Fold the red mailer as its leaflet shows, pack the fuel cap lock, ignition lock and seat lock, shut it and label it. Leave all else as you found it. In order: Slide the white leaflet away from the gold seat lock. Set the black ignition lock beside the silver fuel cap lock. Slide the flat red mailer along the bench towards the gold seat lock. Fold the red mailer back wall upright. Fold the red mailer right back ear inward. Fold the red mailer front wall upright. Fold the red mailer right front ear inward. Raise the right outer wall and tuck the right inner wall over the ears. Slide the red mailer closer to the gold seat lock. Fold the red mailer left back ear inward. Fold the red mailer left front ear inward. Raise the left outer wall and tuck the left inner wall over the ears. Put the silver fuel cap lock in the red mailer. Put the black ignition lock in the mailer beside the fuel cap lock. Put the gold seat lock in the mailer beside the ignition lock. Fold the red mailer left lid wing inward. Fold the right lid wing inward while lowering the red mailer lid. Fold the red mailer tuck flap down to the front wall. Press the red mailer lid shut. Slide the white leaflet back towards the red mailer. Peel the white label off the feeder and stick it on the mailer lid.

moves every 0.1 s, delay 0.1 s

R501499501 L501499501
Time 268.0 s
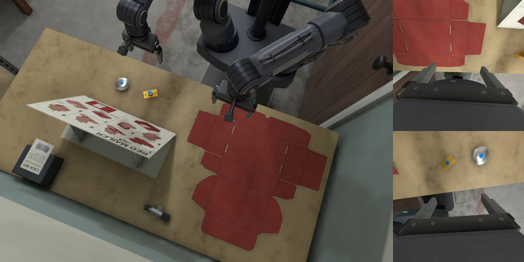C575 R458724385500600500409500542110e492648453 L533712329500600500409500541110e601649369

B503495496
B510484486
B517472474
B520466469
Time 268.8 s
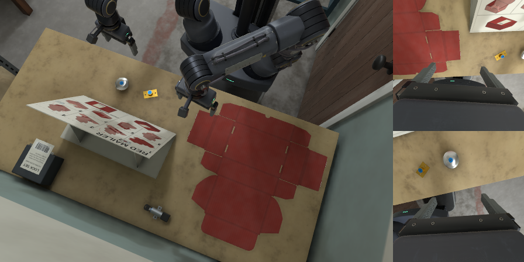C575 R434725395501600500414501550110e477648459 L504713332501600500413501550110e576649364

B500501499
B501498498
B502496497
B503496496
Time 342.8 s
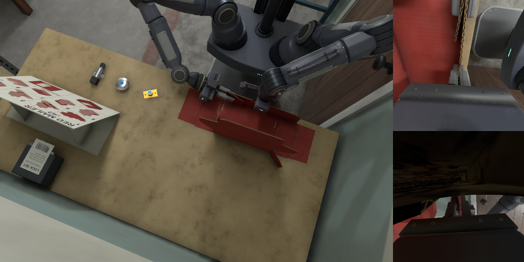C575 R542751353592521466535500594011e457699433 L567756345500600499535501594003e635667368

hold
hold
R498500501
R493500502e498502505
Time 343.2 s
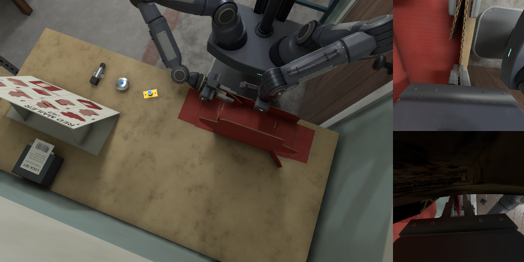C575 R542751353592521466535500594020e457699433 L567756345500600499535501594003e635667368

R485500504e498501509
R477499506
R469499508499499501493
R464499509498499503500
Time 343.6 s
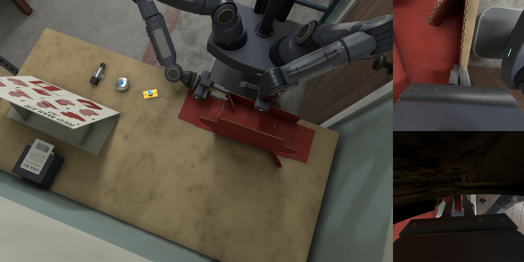C575 R533751356592521466535500594020e457698439 L567756345500600499535501594003e635667368

R465498508495496510500
R470495505490491519500
R475493502486487526495 L501504501
R477493502485486529500
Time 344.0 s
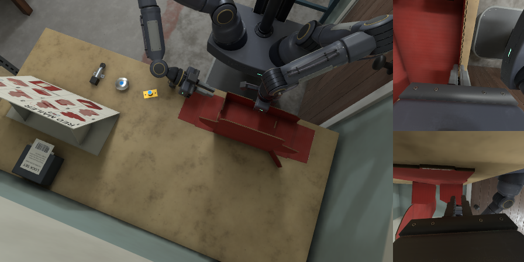C575 R519749358588539472522520596006e462689443 L567756345500600499535501594003e635667368

R477493501485486530497
R477494501486485529500e518479504
R477495500487483528500e514485500
R477497499490480527500
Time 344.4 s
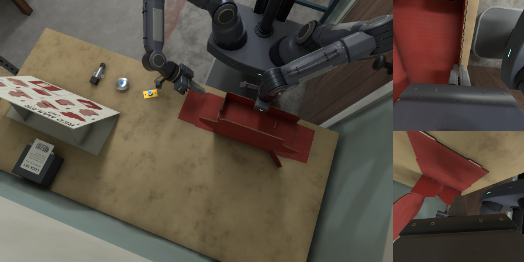C575 R509747358570568479486542590000e470679444 L567756345500600499535501594003e635667368

R479500498493478526500
R479502497496476526500
R479503496498476525500
R479504496498476525500
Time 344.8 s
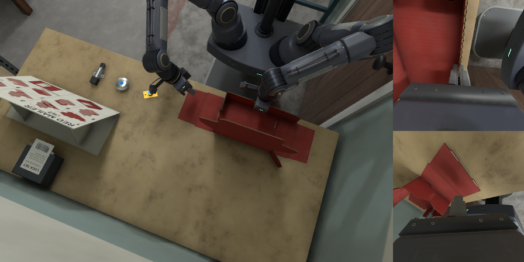C575 R501748357549587491448537577000e473677439 L567756345500600499535501594003e635667368

R479504496499475526500
R480504496499476525500
R481507496499477524500
R483513497499479521500e502501489
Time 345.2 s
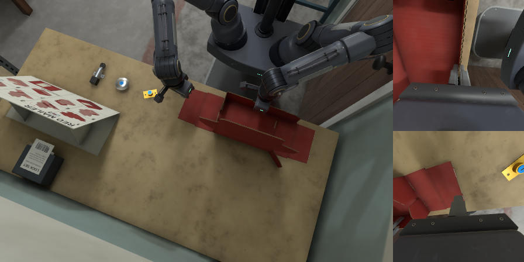C575 R491750355515599501415512551000e476676431 L567756345500600499535501594003e635667368

R489516497499485515500
R496517499499493507500
R500512500
R501505501500500501500
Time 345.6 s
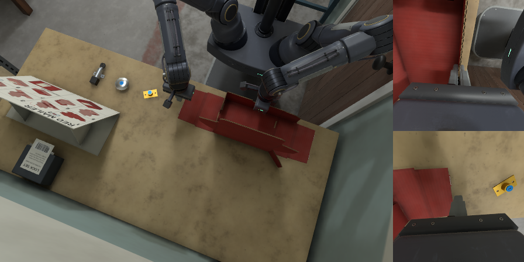C575 R488756354497600501406497535000e476677428 L567756345500600499535501594003e635667368

R501500501
hold
hold
R501505499
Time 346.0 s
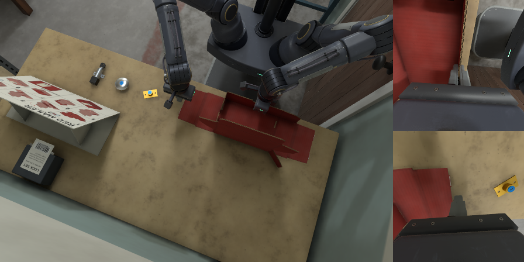C575 R488757354496600501406496535000e476677427 L567756345500600499535501594003e635667368

R502511498500499500500
R502511498
R503508499
R505505499
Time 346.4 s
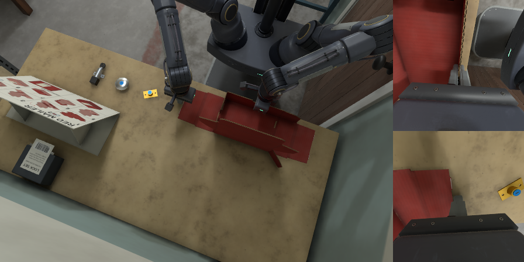C575 R488761353496600501406496534000e475678425 L567756345500600499535501594003e635667368

R508502498
R509500498
R507497498
R506494499
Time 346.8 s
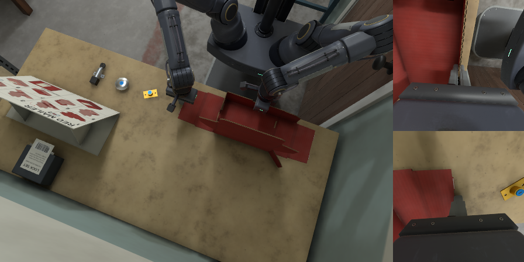C575 R489761353495600502406495534000e476678424 L567756345500600499535501594003e635667368

R506491499
R507489499
R508488498
R509488498
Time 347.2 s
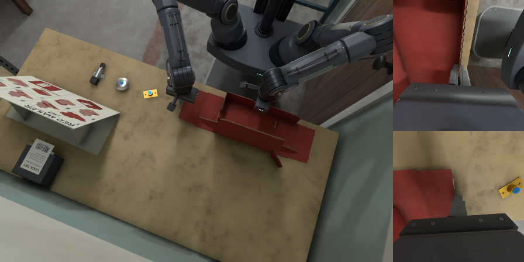C575 R490758352495600502406495534000e477677425 L567756345500600499534500594003e635667368

R509487498
R510487498
R511487497499500498500
R511488497499500496500
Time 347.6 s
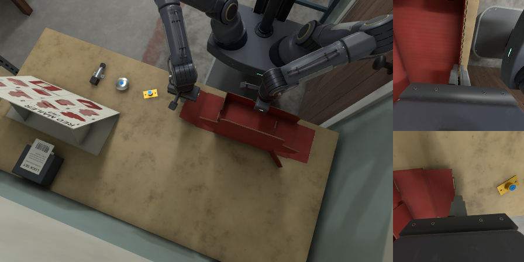C575 R492753352495600502406495534000e478676425 L567756345500600499534500594003e635667368

R511490497498499494500e497503503
R512494497496499489500e492505508
R512499497494500484500
R513501497493500481500
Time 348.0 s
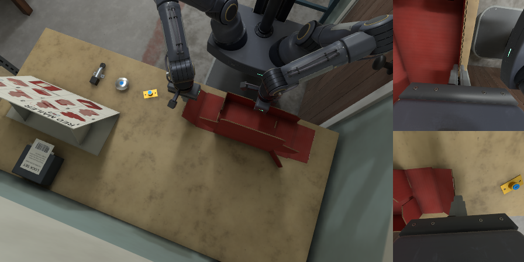C575 R494749351508600497406509534000e476677428 L567756345500600499534501594003e636667368

R514503496493500480500
R514505496493499480500
R511502497493500481500
R511500498493500482500
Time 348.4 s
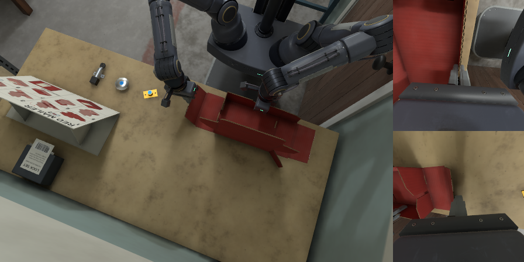C575 R499750349532594489412534532000e472680432 L567756345500600500534500594003e636667368

R511497497494500482500
R512492496495500486500
R514488495496500491522e493508501
R518485494
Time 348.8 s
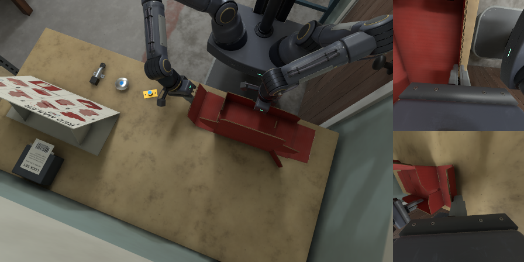C575 R504747347553583481422556528000e466685436 L567756345500600500534500594003e636667368

R519484494500500498540
R518484494500500500540
R516487495500500500540
R515490495500500501540
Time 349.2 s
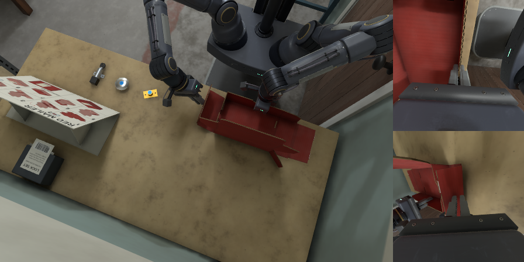C575 R510742345554582481423557528014e468684434 L567756345500600500534500594003e636667368

R516493495501500502540
R518495494501500503530
R519497494500500502514
R521498493500500501500
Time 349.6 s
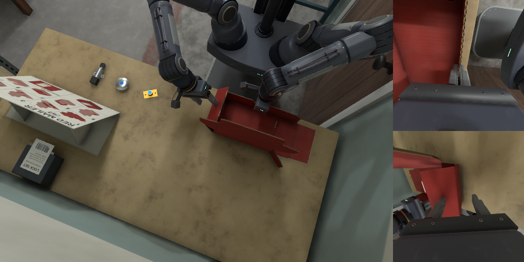C575 R518739342552584481421555528066e471681429 L567756345500600500534500594003e635667368

R524500492500500501495
R525503492
R522505493501500502500
R519505494501500503500e506502484
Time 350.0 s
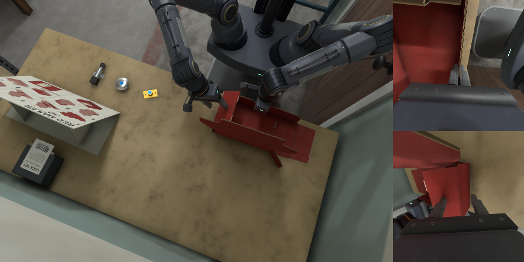C575 R527740339551584481421554529061e473681425 L567756345500600500534500594003e635667368

R516506495502500505500e506501485
R513508497502500506500
R509511498503500508495
R504513499503500510500
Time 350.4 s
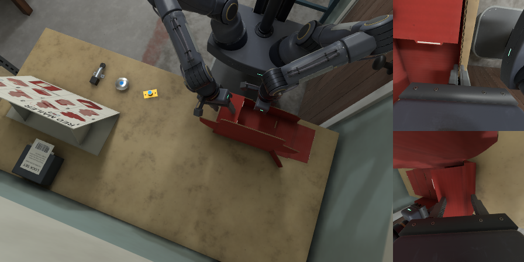C575 R532743337544588484417547530061e476681419 L567756345500600500534500594003e635667368

R502515499503500512487
R499516498499500514500
R497515495494501517477
R497515493490501518500
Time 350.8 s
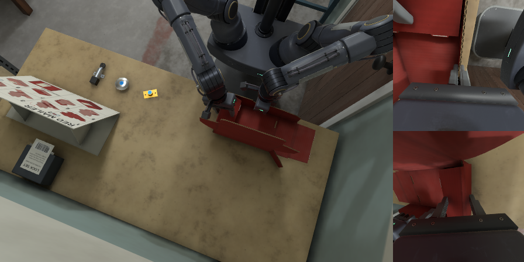C575 R531749336523596484409527531041e483677414 L567756345500600499534500594003e635667368

R498516492489502518482
R496515493488503516500
R498513492487502515490
R496510493488503514488
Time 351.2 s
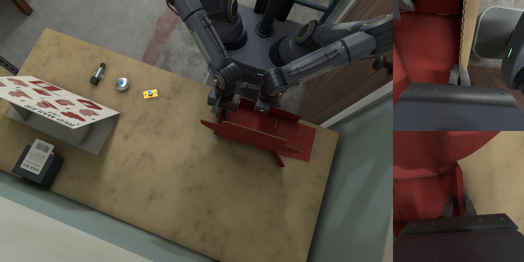C575 R529753334499595470406509531024e490673414 L567756345500600499534501594003e635667368

R494506494488503511500
R493504496489502508500
R491504498491501504491
R492504500494501502491
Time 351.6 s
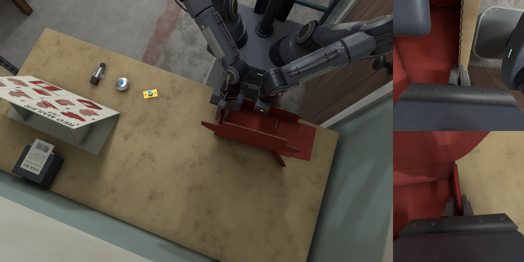C575 R527755332484588456406500533015e496669415 L567756345500600499534501594003e635667368

R494503500497501502494
R495503500499502502495
R496502500500502501495
R496502500500502501495
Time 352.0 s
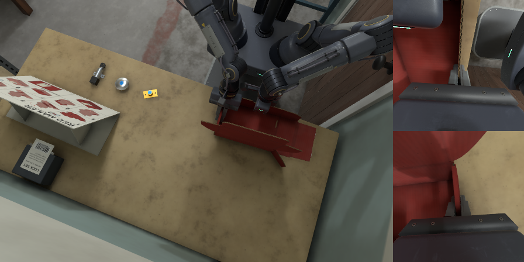C575 R527755332484587453405501532009e496668417 L567756345500600499534501594003e635667368

R496502500500502501495 L500503503
hold
hold
hold
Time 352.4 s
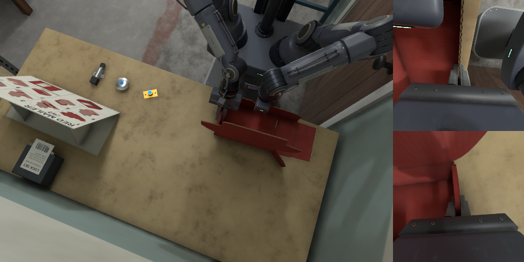C575 R527755332485587453405500532009e496668417 L567756345500600499534501594003e635667368

R496505497500502502508
R497509495500502503500
R497512493500501504500
R498514493500501504508e502508484
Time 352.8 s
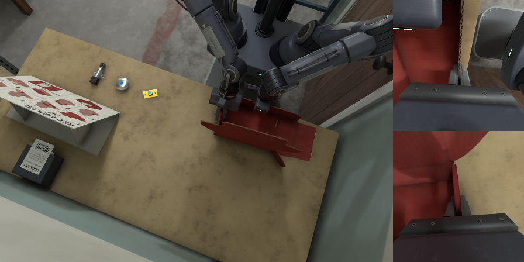C575 R526756332483586453405499532011e496668416 L567756345500600499534501594003e635667368

R499513495500501503500
R500514496499501503508
R500514496499501502500
R500514496499501501508
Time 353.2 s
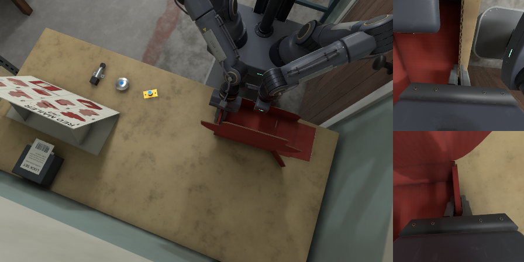C575 R526758331481586453405496531013e497670413 L567756345500600499534501594003e635667368

hold
R499513496499501502511
R499513496499502505500
R498512496499504507500
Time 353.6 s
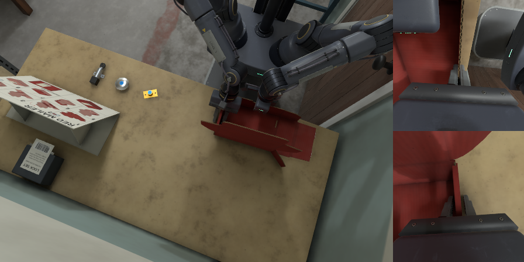C575 R526759331482587454405496531024e496670413 L567756345500600499534501594003e635667368

R498512496499505507500
R499513496499505507500
R499513496499504506500
hold
